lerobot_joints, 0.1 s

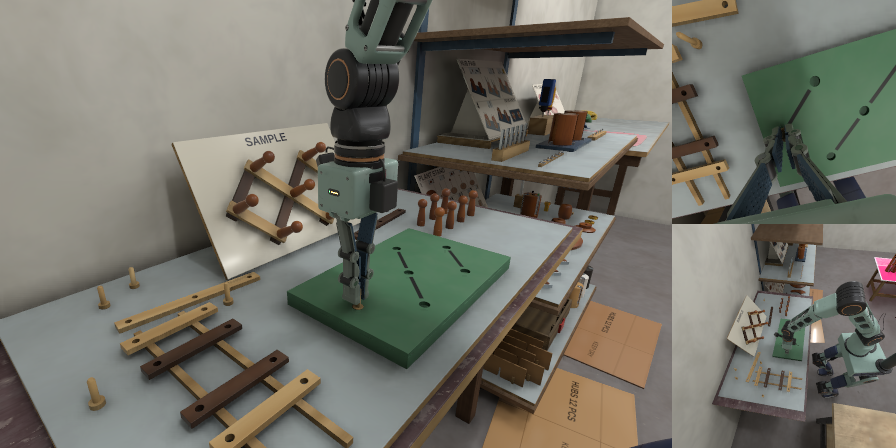R joints -11 35 -22 116 23 33 -14, 461 -51 787, 1 0 -100, -21 -98 0, 6. Torso joints 291. Base. Camera 242 387 1073, 46 -81 -36, -87 -50 0
{"j1.pos": -11.5, "j2.pos": 34.6, "j3.pos": -21.8, "j4.pos": 116.4, "j5.pos": 22.7, "j6.pos": 32.6, "j7.pos": -13.9, "grip.pos": 5, "t1.pos": 290.9, "forward.pos": 0.0, "left.pos": 0.0, "turn_left.pos": 0.0}

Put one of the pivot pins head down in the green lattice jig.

{"j1.pos": -11.4, "j2.pos": 34.8, "j3.pos": -21.7, "j4.pos": 116.4, "j5.pos": 22.8, "j6.pos": 32.5, "j7.pos": -13.9, "grip.pos": 20, "t1.pos": 290.8, "forward.pos": 0.0, "left.pos": 0.0, "turn_left.pos": 0.0}
